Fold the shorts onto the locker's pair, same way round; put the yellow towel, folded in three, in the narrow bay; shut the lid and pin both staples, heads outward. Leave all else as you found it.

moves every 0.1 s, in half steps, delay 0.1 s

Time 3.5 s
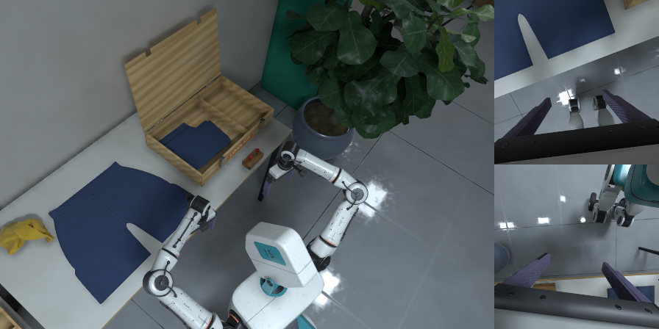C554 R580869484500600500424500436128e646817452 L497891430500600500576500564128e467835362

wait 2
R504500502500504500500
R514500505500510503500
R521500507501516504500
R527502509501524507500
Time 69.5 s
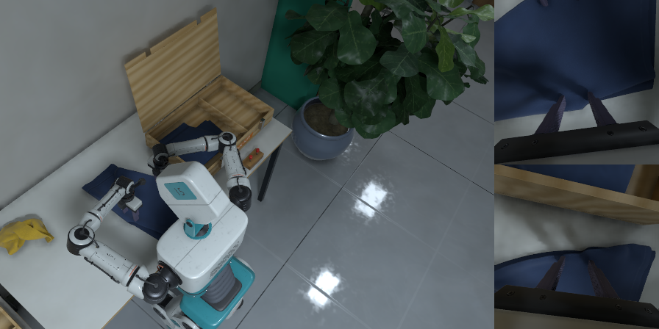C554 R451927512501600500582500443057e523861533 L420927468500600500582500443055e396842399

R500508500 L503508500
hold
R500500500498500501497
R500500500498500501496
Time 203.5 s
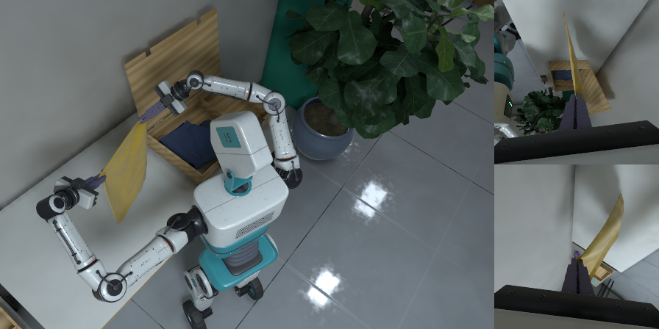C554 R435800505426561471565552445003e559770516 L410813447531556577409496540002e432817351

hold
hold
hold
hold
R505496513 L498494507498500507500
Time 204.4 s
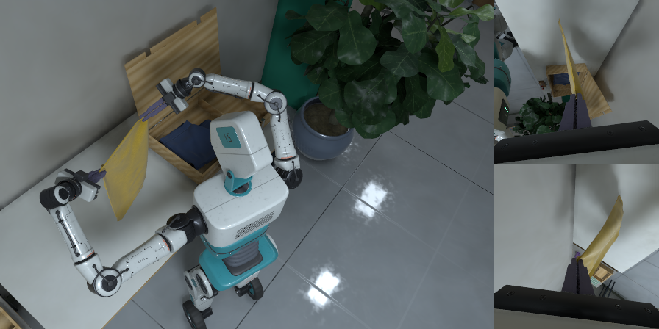C554 R437799508426561473564553444003e560769516 L409810452526563574409489541002e428817355

R514490525502506499500 L492482535493500521500e489466524
R514490522502504499500 L493482533493500521500e509442511
R514488525503504500500 L495478539493500523500e517428512
R514488525503506500500 L495478545493500523500
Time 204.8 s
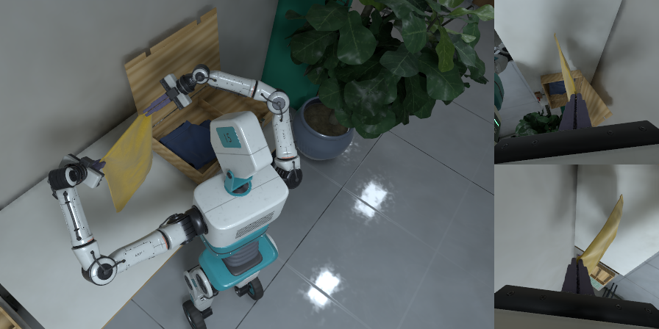C554 R440796513425562476563553443003e562769516 L407807459515571569412478543002e424810362

R514488525502506499500 L493478546491500525500
R514488525502506499500 L493478546493500526500
R514488525502504499500 L494478548493500526500
R514488522502504499500 L493480546491500525500
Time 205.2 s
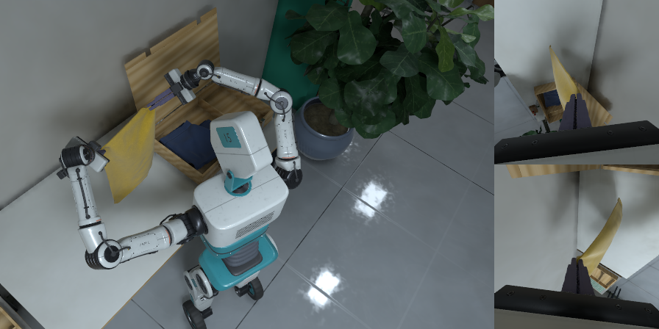C554 R443793519424563480560554441003e566768516 L406802470500578562418464545002e430788369

R514490522502506499500 L495480545491502525500
R514488525503506500500 L495480545491502525500
R514488525503504500500 L493480543491500525500
R514488525502504499500 L493480543491500525500e512466541
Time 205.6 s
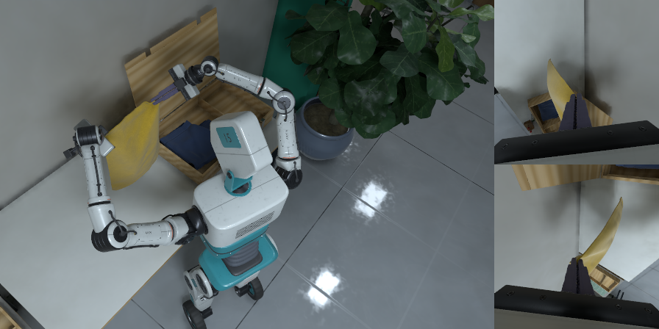C554 R446791524424563484558555440003e568767516 L404797480486582556426454549002e435776379

R514488522502506499500 L493480543491500525500e503474543
R511490517 L494486535493500521500e503482536
L498492517
hold
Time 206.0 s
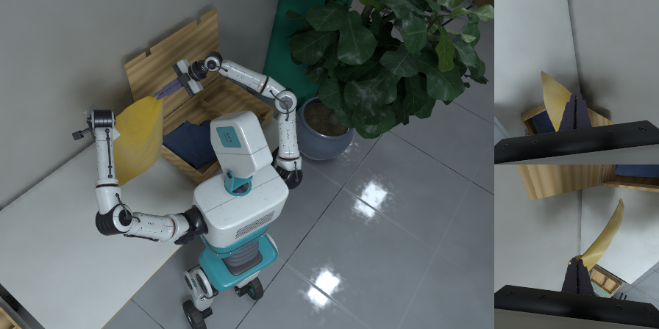C554 R449789528424563487557555439003e569767516 L403794487474582551433447552002e436772387

R499500498 L499500498501502502500
R500500500500502500500
hold
R500500500
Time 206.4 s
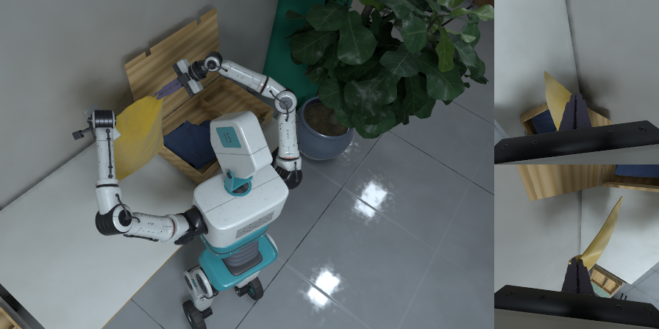C554 R449789528424563487556555439003e569766516 L403794487474582552434446552002e436772386

hold
hold
hold
hold
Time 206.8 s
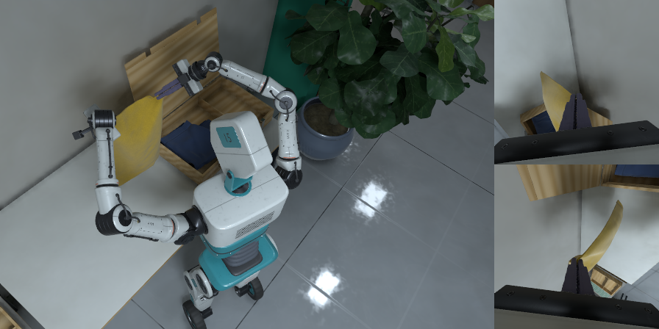C554 R449789528424563487556556439003e569766516 L403794487474582552434446552002e436772386

hold
hold
hold
hold
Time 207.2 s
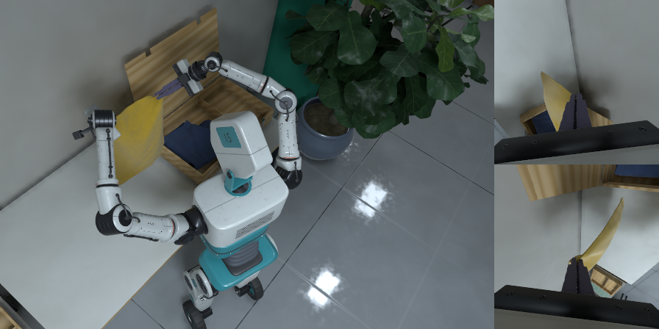C554 R449789528424564487556556439003e569766516 L403794487474582552434446552002e436772386

hold
hold
hold
hold
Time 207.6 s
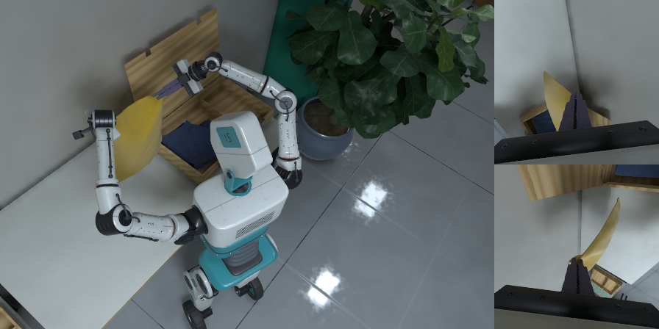C554 R449789528424564487556556439003e569766516 L403794487474582552434446552002e436772386

hold
hold
hold
hold
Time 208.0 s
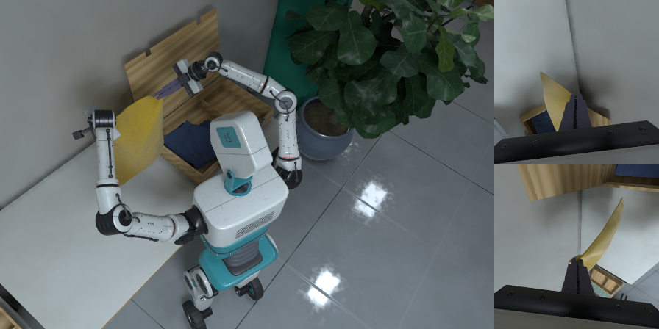C554 R449789528424564487556556439003e569766516 L403794487474582552434446552002e436772386

hold
hold
hold
hold
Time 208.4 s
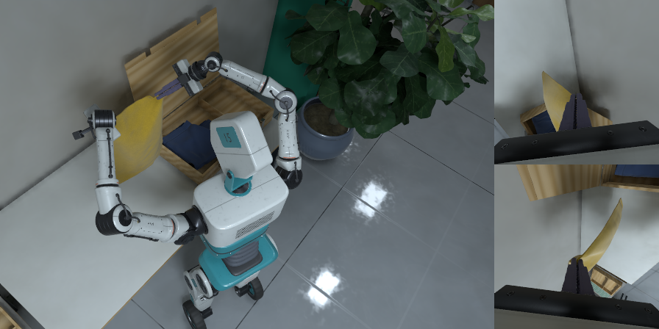C554 R449789528424563487556556439003e569766516 L403794487474582552434446552002e436772386

hold
hold
hold
hold
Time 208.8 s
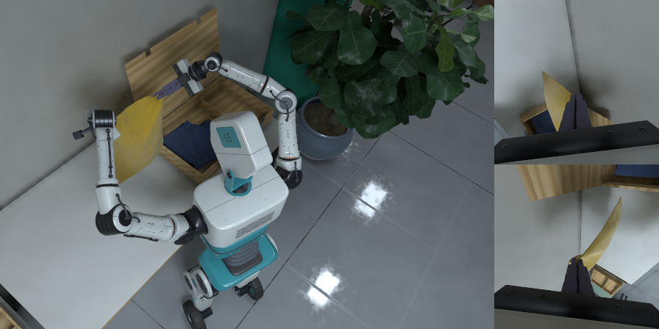C554 R449789528424563487556556439003e569766516 L403794487474582552434446552002e436772386

hold
hold
hold
hold
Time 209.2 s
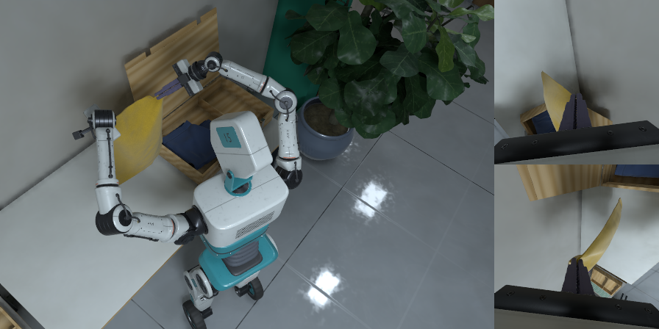C554 R449789528424563487556556439003e569766516 L403794487474582552434446552002e436772386

hold
hold
hold
hold
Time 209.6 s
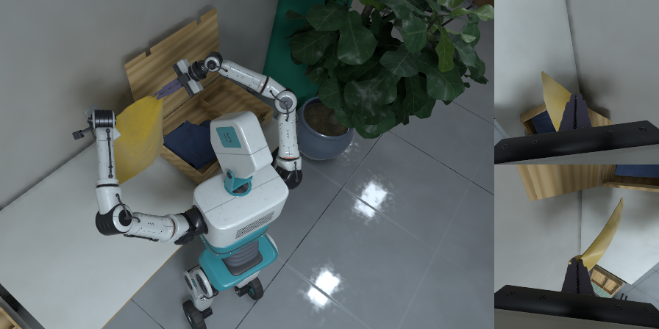C554 R449789528424563487556556439003e569766516 L403794487474582552434446552002e436772386

hold
hold
hold
hold
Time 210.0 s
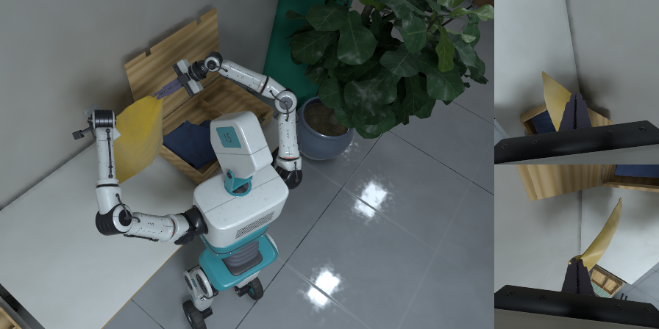C554 R449789528424563487556556439003e569766516 L403794487474582552434446552002e436772386

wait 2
R498502494 L501504492503500495500
R494506489498498501500 L502508480504500489500
R488510481498496501500 L504512469508500484500
R484512477 L506516462508500478500
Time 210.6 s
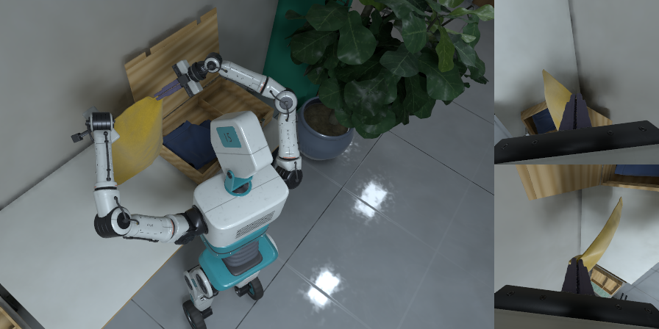C554 R448790527424563487557556439003e569766516 L404795485478582553432448551002e435774384

R485512474498498501500 L508518458509500475500
R485512474498496501500 L507518457509500475500
R486512475497496500500 L508518458510500474500
R486512475497496500500 L506518459509500475500
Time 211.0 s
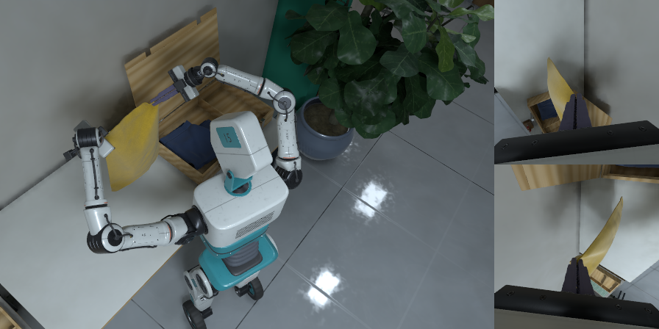C554 R444793521424563484558555440003e567767516 L405799475494579560422458547002e428788373

R485512474 L505518458509498475500
R486514475500496500500 L508518458509498475500
R486512475498496501500 L508520458509500475500
R484512477498496501500 L505520458509500475500
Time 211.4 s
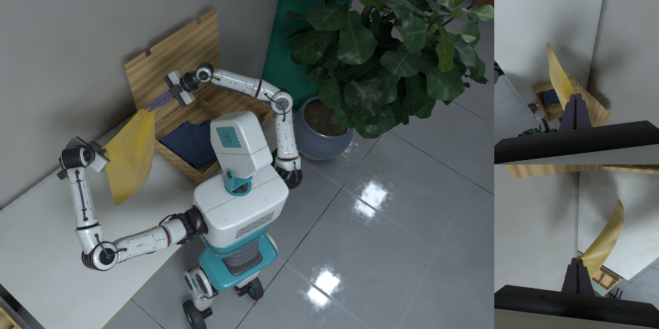C554 R441796515424562481560555441003e565767515 L407803466507574567415469543002e423803366

R484512477 L505518458509500475500
R486514475497496500500 L508518458509500475500
R486514475 L508518458509500475500
R486514478498498501500 L508518461507500477500
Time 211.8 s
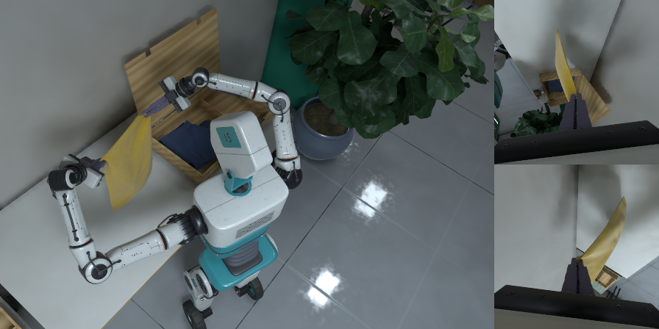C554 R438799509425562478561554442003e562768515 L408807456520565573411482541002e415827370

R487510480500498500500 L506518465504500479500e481576543
R491508482500496500500 L507516469504500482500e496550518
R495504487 L503512475503500488500e500534510
R497504492 L500508484503500490500e501520504
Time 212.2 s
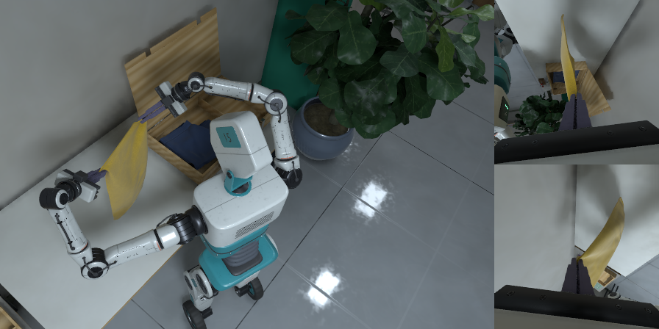C554 R435801505425561476562554444003e560768515 L410811449530557576409493540002e412842378

L501502492
R500500503
hold
hold
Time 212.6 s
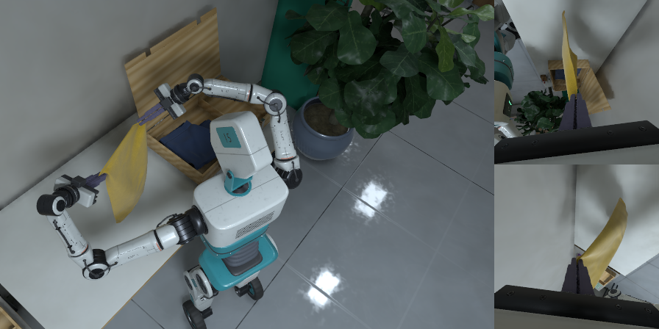C554 R434801504425561476562554444003e559768514 L410811448531556577409496540002e412843378

hold
hold
hold
hold
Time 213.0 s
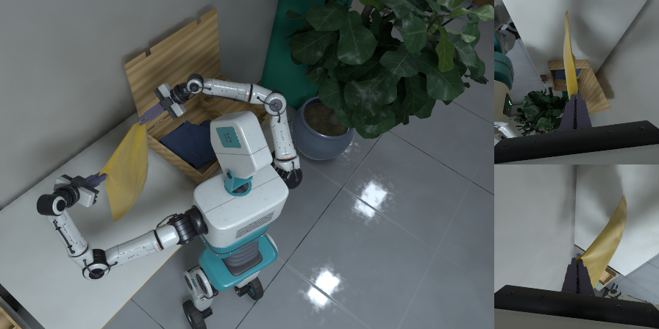C554 R434801504425561476562554444003e559768514 L410811448531556577409496540002e412843378

hold
hold
hold
hold
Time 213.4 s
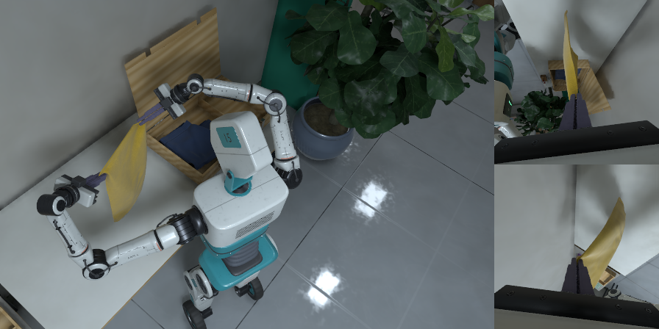C554 R434801504425561476562554444003e559768514 L410811448531556577409496540002e412843378

hold
hold
hold
hold
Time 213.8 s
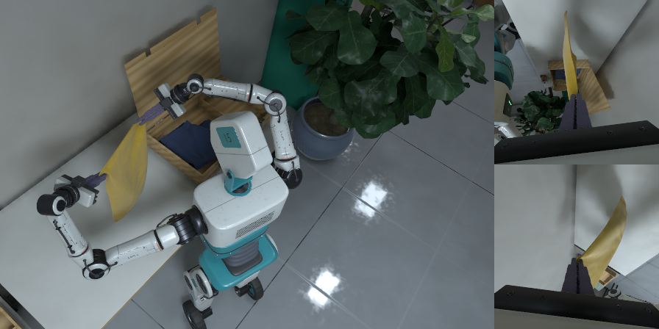C554 R434801504425561476562554444003e559768514 L410811448531556577409496540002e412843378

hold
hold
hold
hold
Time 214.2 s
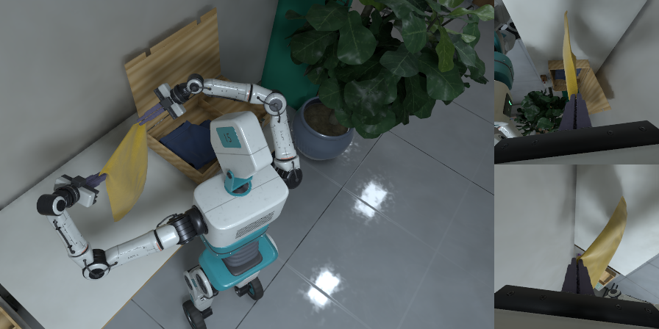C554 R434801504425561476562554444003e559768514 L410811448531556577409496540002e412843378

hold
hold
hold
hold
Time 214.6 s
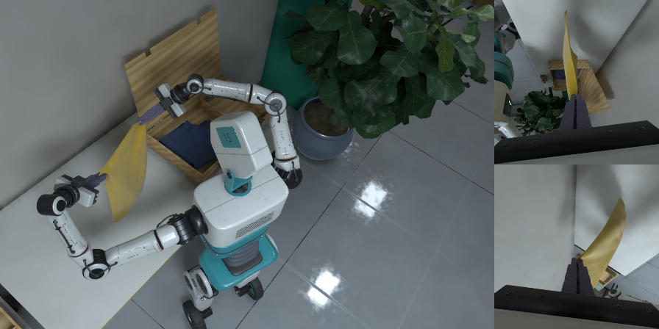C554 R434801504425561476562554444003e559768514 L410811448531556577409496540002e412843378

hold
hold
hold
hold
hold
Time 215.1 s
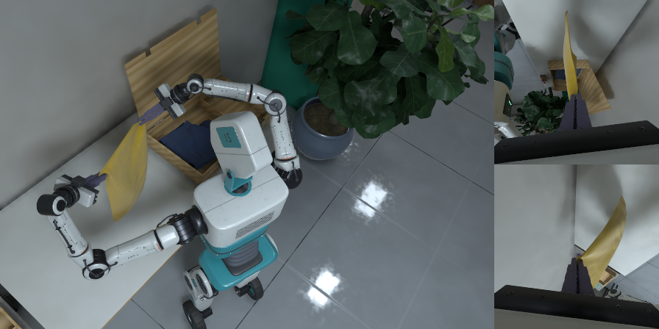C554 R434801504425561476562554444003e559768514 L410811448531556577409496540002e412843378

hold
hold
hold
hold
R503498510500500500500 L491498512503500500500
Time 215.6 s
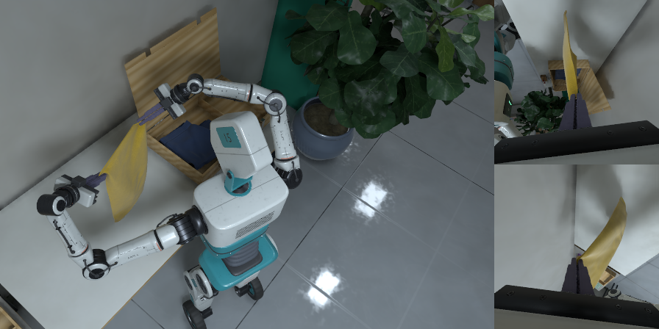C554 R434801504425561476562554444003e559768514 L410811448531556577409496540002e412843378

R504496518 L485498527508500501500e504500492
R504494525501498502500 L478496543514498502500e505504491
R505492529 L472494552517498502500e501508502
R506490531503498500500 L469492557520498502500e498506507
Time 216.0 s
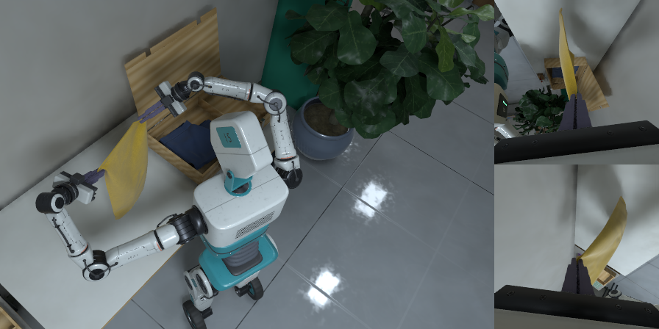C554 R435801507425561475562555444003e560769516 L407811454531552580409493540002e413842376

R505490532503496500500 L470490559521498501500
R506490531503496500500 L471490561521498501500
R508488529504496502500 L473488562522496503500
R511488530502496503500 L474486561524496504500
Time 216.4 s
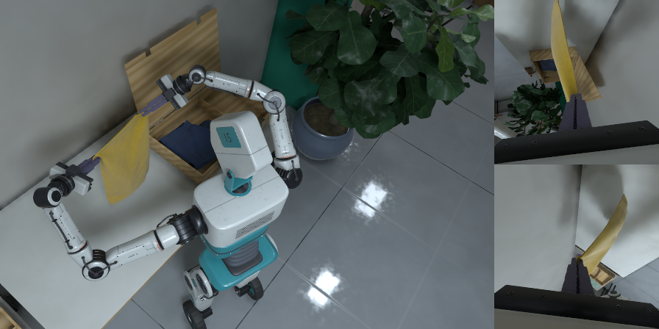C554 R436798515425561474563556447003e560772520 L400809468529539587409485538002e412843378

R512486531502496503500 L477482561524496504500
R514486535504496502500 L481480563525498503500
R519486534503496500500 L487480561525498506500
R517488528 L491482550514494512500
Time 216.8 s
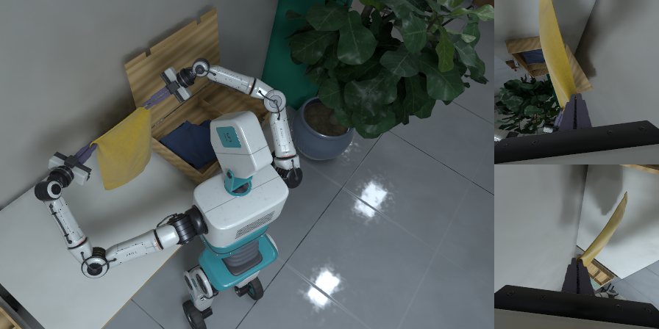C554 R439795522424560473564559450003e561774523 L396806481528525593409477533002e411846382

R513488520503502500500 L496484537500492520500
R513490513503506500500 L498484527491492525500e491458507
R513492510502506499500 L499486521486492524500
R511494514500506497500 L497488522484492525500
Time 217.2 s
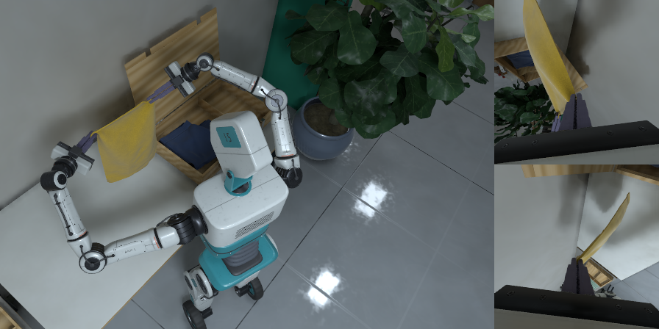C554 R442793526424560476563559449003e563773523 L395803489519530593412464530002e409838385

R510494515 L497490522484492525500
R510492513500504500500 L499488521484492525500
R510492513500506500500 L500486520483490526500
R511490511502506499500 L502486522483490526500
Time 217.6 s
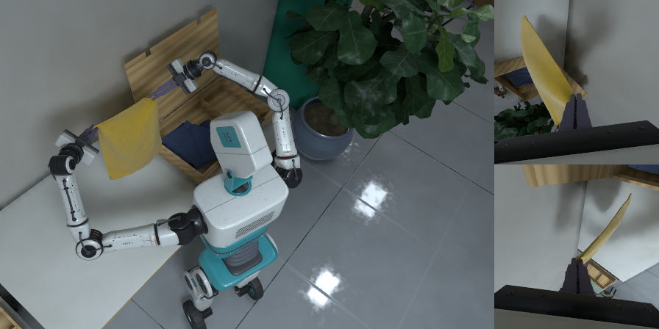C554 R444791529423560478561559447003e565772522 L395801494507545589418452530002e406832397

R511492511502506499500 L502486522484492525500
R510494513502506499500 L500488520484492525500
R510492513500506497500 L500486520484492525500
R510490513499506498500 L502484522483492524500
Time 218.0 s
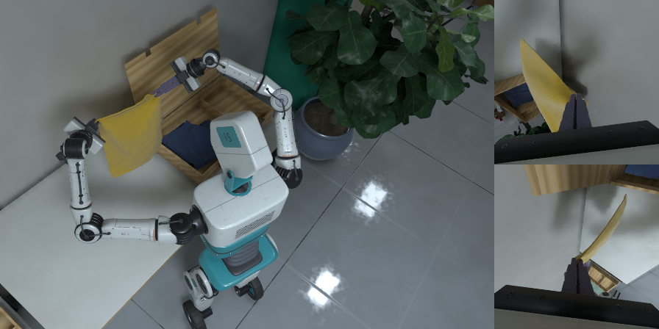C554 R446789532423561483559558445003e566771521 L395798499491556582426441532002e405825409

R511492511500506500500 L503484520481492525500
R511494514502506499500 L503484520483492526500
R513492513502506499500 L503484520484492525500
R511490511500506500500 L502484519484492525500e513456533
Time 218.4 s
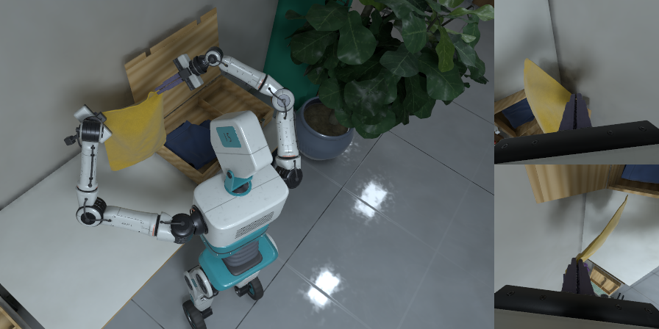C554 R449788535423562486557558442003e568770521 L396794503475564573436433537002e407816419

R511490511500506500500 L504484518483492526500e515450519
R511492511500506497500 L506482518483492526500e518448519
R511492511500506497500 L506482518484494525500e519450518
R511492511500506500500 L505484519483494524500e522452518
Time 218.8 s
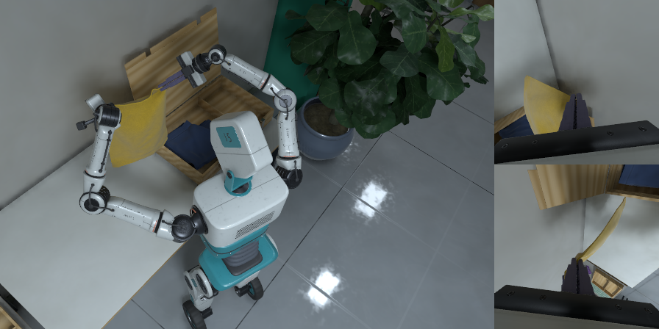C554 R451786537423563490555558440003e570769519 L397790507458567562447427543002e410805424

R513490513500506500500 L504482518483492524500e524452521
R513490513502506499500 L508480517483492526500e526452520
R514492512502506499500 L508480517483492526500e529452518
R514492512499506498500 L510480515484492525500e532454518
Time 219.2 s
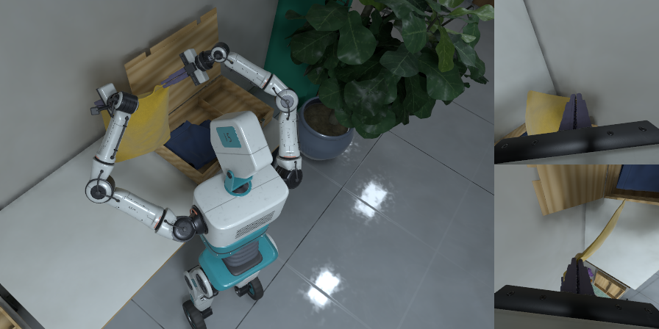C554 R454784540423563493553558438003e572767519 L398786511442565549458425551002e417794429

R514490512499506498500 L510480515484494525500e532458518
R510492510500506500500 L508484514484494522500e532462515
R509494508 L507486509486496518500e529466511
R508494507502504499500 L505488506491498512500e522474506
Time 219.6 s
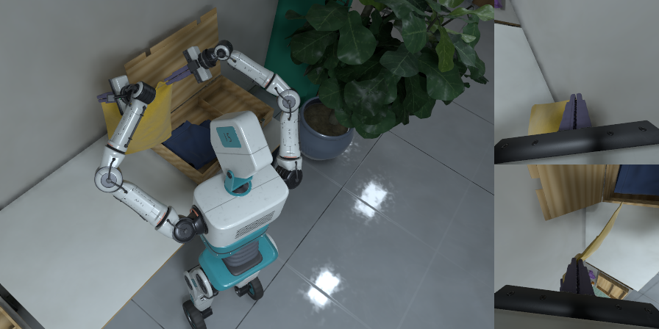C554 R457782542423564496551557436003e573767518 L400783514429559538468425558002e424785432

R505494503e502502506 L504492505495498509500e515482503
Re502506509 Le507492502
hold
hold
